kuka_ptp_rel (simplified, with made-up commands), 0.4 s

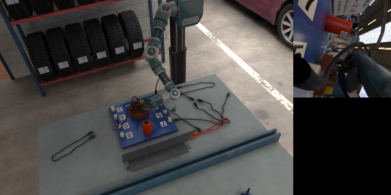R joints 53 38 -83 51 2 -103 56, 519 -519 91, -61 -73 -32, 69 -68 24, 2, tips 16 35 105, 20 60 107, 7 45 62, -10 43 56, -22 42 51. Torso joints 860. Base. Camera 1708 -775 1283, -71 17 -68, 32 94 -9

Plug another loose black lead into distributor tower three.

PTP_REL {A1 -1.03, A2 -1.59, A3 0.13, A4 -2.54, A5 -0.19, A6 1.11, A7 0.98}
GRIP(0.0)
SET_base({forward 0.3, left -0.3, turn_left 0.01})
